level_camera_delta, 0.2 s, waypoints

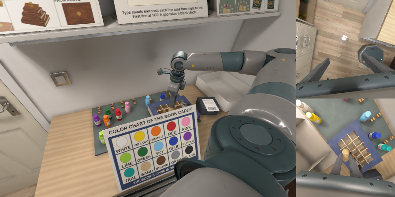R 138 526 539, 0 100 0, 42 0 91, 23. L -656 363 -199, 0 100 0, 71 0 71, 128. Base. Head -45 42. Camera 695, 0 67 74, 100 0 0

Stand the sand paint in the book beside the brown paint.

R499521501500501500477 L500500500500500500500 B500500500 E503500
